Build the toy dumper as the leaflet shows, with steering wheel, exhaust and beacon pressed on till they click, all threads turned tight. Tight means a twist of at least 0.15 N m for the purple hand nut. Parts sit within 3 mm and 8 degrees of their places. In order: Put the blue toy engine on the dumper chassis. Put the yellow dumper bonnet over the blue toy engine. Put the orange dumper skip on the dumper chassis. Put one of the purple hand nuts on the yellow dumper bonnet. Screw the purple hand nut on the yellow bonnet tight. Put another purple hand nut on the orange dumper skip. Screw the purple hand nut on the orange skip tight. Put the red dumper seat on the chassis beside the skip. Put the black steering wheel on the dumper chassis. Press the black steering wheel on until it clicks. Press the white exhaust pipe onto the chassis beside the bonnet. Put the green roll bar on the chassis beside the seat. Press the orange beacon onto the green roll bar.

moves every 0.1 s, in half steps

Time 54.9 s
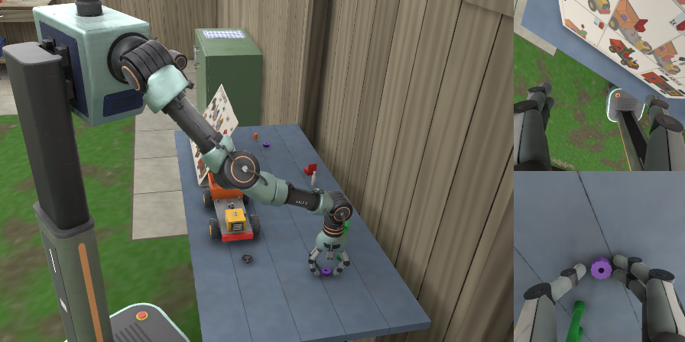C531 R561741511500600500401500515036t500473645i512527647m488526647e490647497 L426698692500600500566500425126t500575645i512426647m488426647e370657639

Ri500489500m500488500
Rm500492500
Rt500505498i500495498m500495498
Rt500513494i500490496m500491496
Rt500520491i500485494m500485494
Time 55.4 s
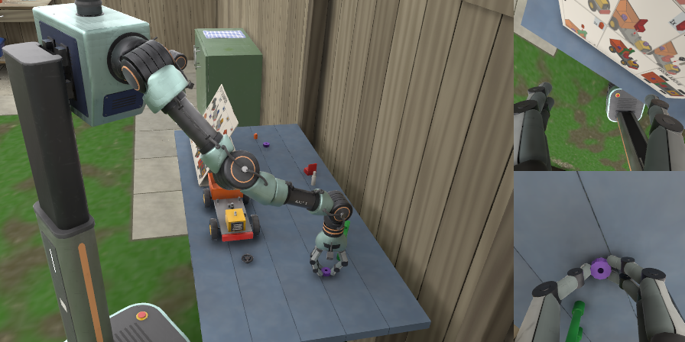C531 R561741511500600500401500515019t500482645i512518646m488517646e490647497 L426698692500600500566500425126t500575645i512426647m488426647e370657639

Rt500520491i500484494
R494496501m500485494
R477486512500496500500
R454474524500488500500
R432462536500484500500i500484494
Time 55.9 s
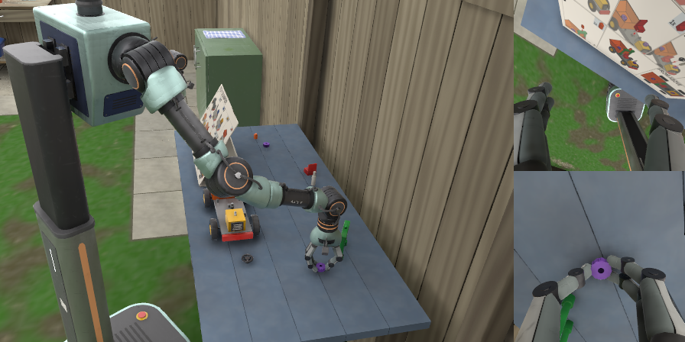C531 R555738515500600500401500510017t500483644i512518646m488516646e486649493 L426698692500600500566500425126t500575645i512426647m488426647e370657639

R417456544500480500500
R409450551500478500500
R404448557500476500500
R402446559500476500500
R400446559502474502500
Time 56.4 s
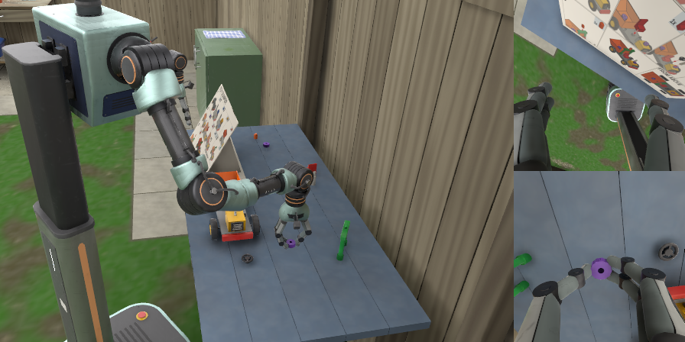C531 R532725528501600499400501491017t500483644i512518646m488516646e471654480 L426698692500600500567500425126t500575645i512426647m488426647e370657639

R398444560502474502500
R396444560500474502500
R398446558500474500500
R398446560500474500500
R400450559500476502500
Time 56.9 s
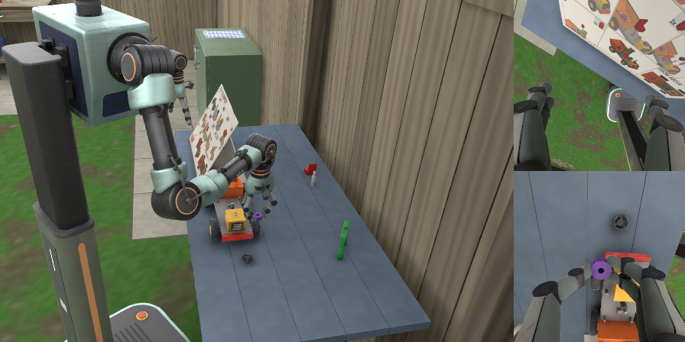C531 R506712544501600500405501468017t500483644i512518646m488516646e455661483 L426698692500600500566500425126t500575645i512426647m488426647e370657639

R400454559500476502500
R417478548500478500500
R443512533500484500500
R471526513
R490516503
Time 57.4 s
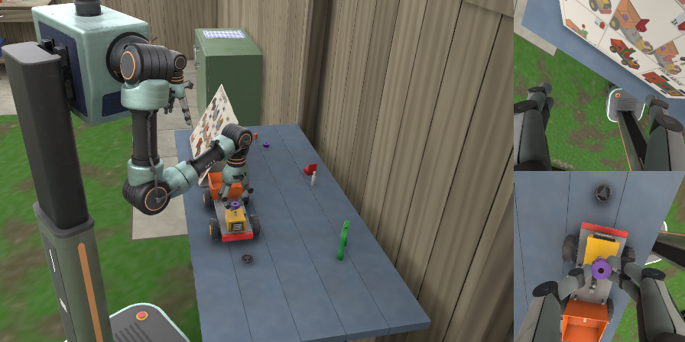C531 R490711553500600499411500455017t500483644i512518646m488516646e434667499 L426698693500600500566500425126t500575645i512426647m488426647e370657639

hold
hold
hold
hold
R496510498500496500500
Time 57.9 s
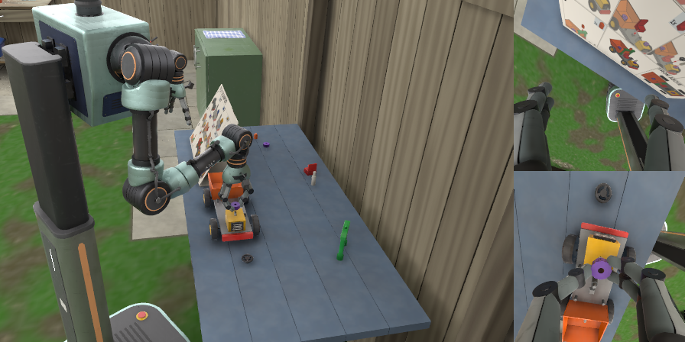C531 R490711553500600500411500455017t500483644i512518646m488516646e433667499 L426698693500600500566500425126t500575645i512426647m488426647e370657639

R496522498502492500500
R496528496502492502500
R500522498
R498514498
hold
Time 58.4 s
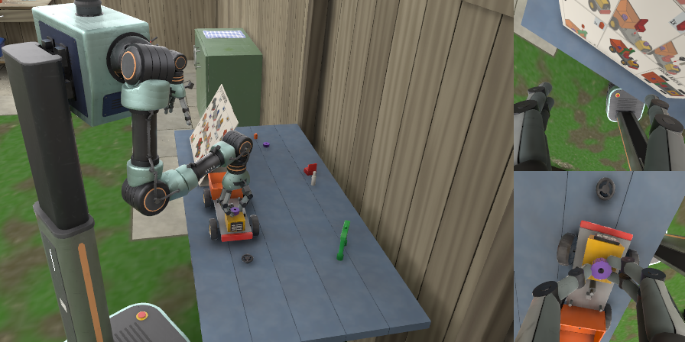C531 R490716553499600500413499452017t500483644i512518646m488516646e433667498 L426698692500600500566500425126t500575645i512426647m488426647e370657639

R500502498500500498500
hold
hold
R500502498500548500500
R500500496500594500500
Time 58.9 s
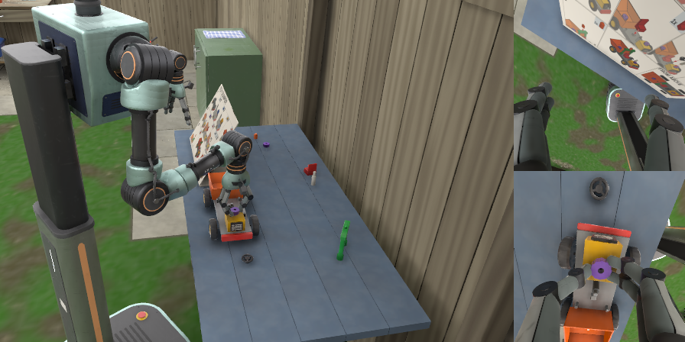C531 R490716553500600500404500470017t500483644i512518646m488516646e433667498 L426698692500600500566500425126t500575645i512426647m488426647e370657639

R500500496500618500500
R500502496500622500500
R498500496500622500500
R498500496500622500500
R498502496500624500500
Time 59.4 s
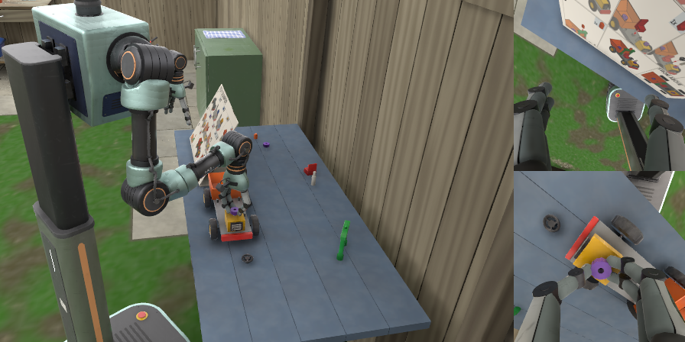C531 R490716552500600500420500561017t500483644i512518646m488516646e433666498 L426698692500600500566500425126t500575645i512426647m488426647e370657639

R498500498500620500500
R498500498500622500500
R498502498500622500500
R498502498500620500500
R498500500500620500500
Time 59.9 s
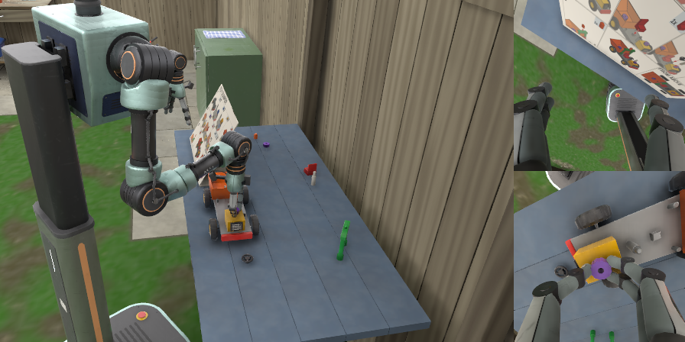C531 R489716552500600500524500597017t500483644i512518646m488516646e432666498 L426698692500600500566500425126t500575645i512426647m488426647e370657639

R498500500500622500500
R500502500500622500500
R500502498500620500500
R500500498500622500500i500484494m500487495
R500500498500622500500
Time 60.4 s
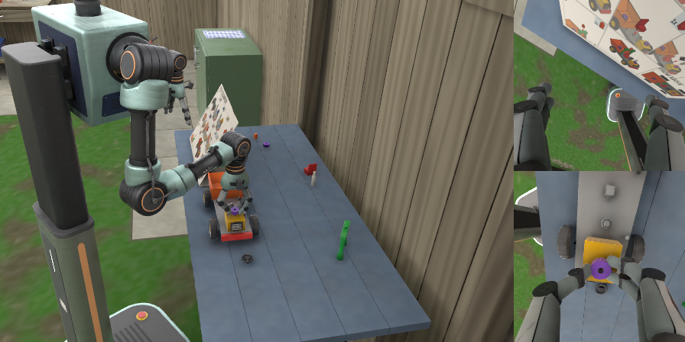C531 R489716552500600500596500527017t500483644i512518646m488516645e432666498 L426698693500600500567500425126t500575645i512426647m488426647e370657639

R502502500500624500500
R502500500500620500500
R502500500500622500500
R502502500500620500500
R502500500500620500500
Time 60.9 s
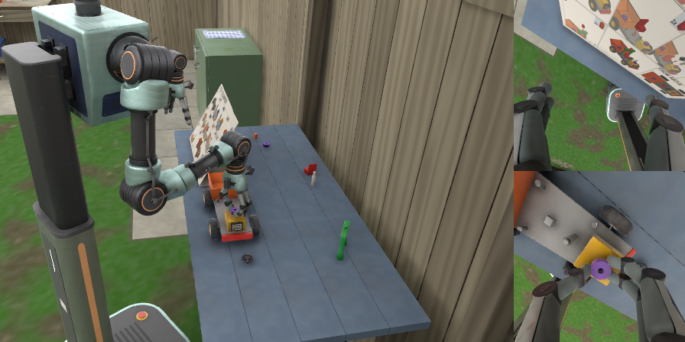C531 R489716553500600500570500429017t500483644i512518646m488516645e432667499 L426698693500600500566500425126t500575645i512426647m488426647e370657639

R502500500500622500500
R502502500502620500500
R502500498502618500500
R502500498500620500500
R502502498500620502500
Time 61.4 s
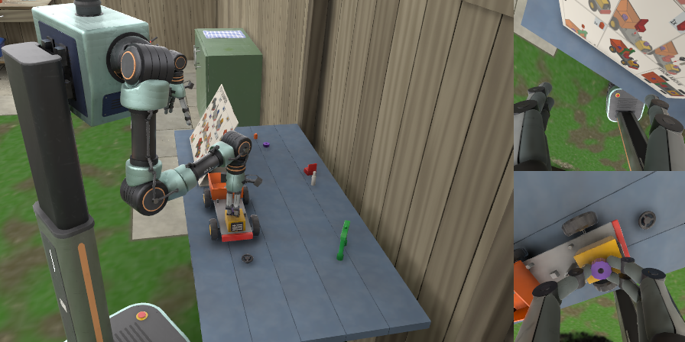C531 R490716553500600500474500404017t500483644i512518646m488516645e432667499 L426698692500600500566500425126t500575645i512426647m488426647e370657639

R500500498500590500500
R500500498500544500500
hold
hold
R498500498500496500500t500517493i500485495m500488496
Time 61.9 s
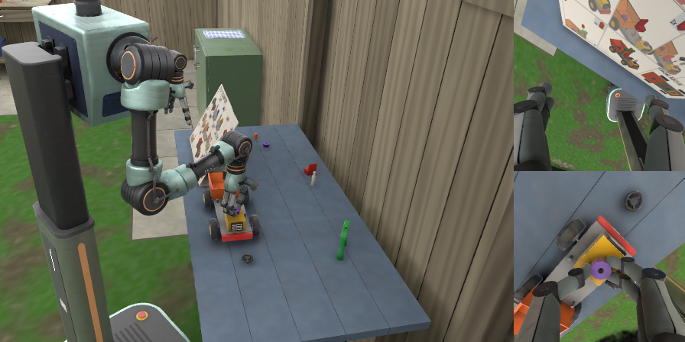C531 R490716553500600500446500416017t500483644i512518646m488516645e432667499 L426698692500600500566500425126t500575645i512426647m488426647e370657639

R498500498500494500500t500508497i500493498m500495498
R498498498500488500500t500499500i500501500m500501500
R498496498502478500500t500498500i500502500m500502500
R496492498502440500500t500497500i500503500m500503500
R496490498500402498500t500497500i500503500m500504500
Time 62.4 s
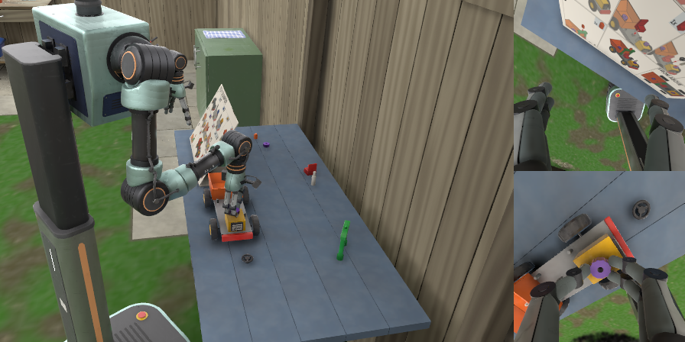C531 R490715553499600500473500404023t500479645i512521646m488519646e432667498 L426698692500600500566500425126t500575645i512426647m488426647e370657639

R498490498500380498500t500495500i500504500m500505500
R498494498500374500500m500505500
R498496498500376500500m500504500
R498498498500376500500t500498501m500503501
R498498498500374500500i500501500
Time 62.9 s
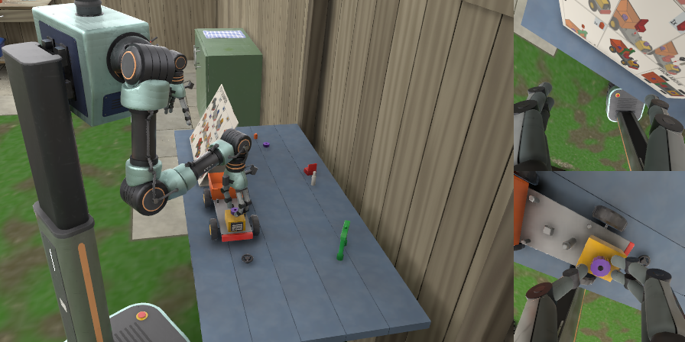C531 R489715553500600500573500432033t500475645i512524646m488525646e432667498 L426698692500600500566500425126t500575645i512426647m488426647e370657639

R498498498500374500500
R498498498502374500500
R498500496502374500500
R498500496500376500500
R498498496500374498500
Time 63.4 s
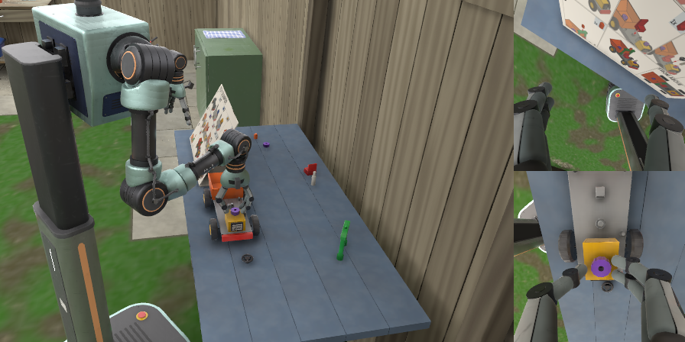C531 R489715552500600500594500534034t500474646i512525646m488525647e432666498 L426698692500600500566500425126t500575645i512426647m488426647e370657639

R500498498500374500500
R500498498500376500500
R500500498500376500500
R500500498500374500500
R500498496500376500500
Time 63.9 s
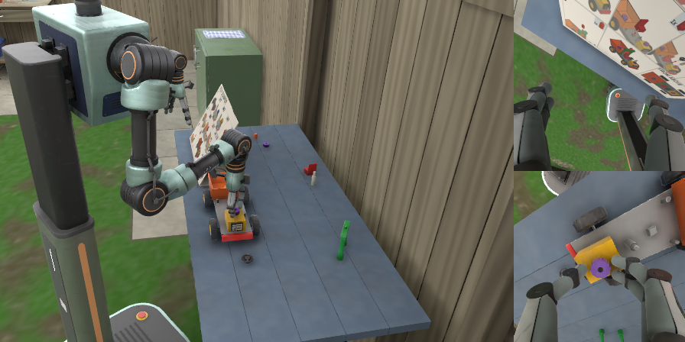C531 R489715552500600500513500599034t500474646i512525646m488525647e432666498 L426698692500600500566500425126t500575645i512426647m488426647e370657639

R500498498502378500500
R500498498502374500500
R500500500500376498500
R500498500500376498500
R500498500500378500500
